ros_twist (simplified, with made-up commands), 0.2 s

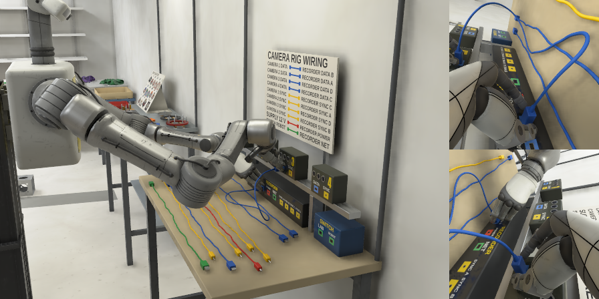R 775 -90 171, 64 3 -77, 1 100 5, 14, tips 15 30 134, 17 72 135, 7 48 71, -11 45 65. L 777 73 41, 64 -7 -77, 3 100 -7, 14, tips 15 -30 134, 16 -72 135, 7 -48 71, -11 -44 64. Base. Camera 57 -1441 652, 35 90 -27, 93 -36 0

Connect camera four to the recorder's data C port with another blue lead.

right_twist: {linear: {x: -0.009, y: -0.001, z: 0.006}, angular: {x: 0.00, y: 0.00, z: -0.04}}
right_gripper: {position: 0.013}
right_thumb: {thumb_x: 0.003, thumb_y: 0.006, thumb_z: -0.003}
right_index: {index_x: 0.002, index_y: -0.009, index_z: -0.003}
right_middle: {middle_x: 0.000, middle_y: -0.003, middle_z: 0.015}
right_ring: {ring_x: 0.000, ring_y: -0.001, ring_z: 0.017}
left_twist: {linear: {x: -0.008, y: 0.000, z: 0.015}, angular: {x: 0.00, y: 0.00, z: 0.00}}
left_gripper: {position: 0.013}
left_thumb: {thumb_x: 0.003, thumb_y: -0.006, thumb_z: 0.006}
left_index: {index_x: 0.000, index_y: 0.000, index_z: 0.000}
left_middle: {middle_x: 0.000, middle_y: 0.008, middle_z: -0.001}
left_ring: {ring_x: 0.000, ring_y: 0.001, ring_z: 0.017}
cmd_vel: {linear: {x: 0.000, y: 0.000}, angular: {z: 0.00}}
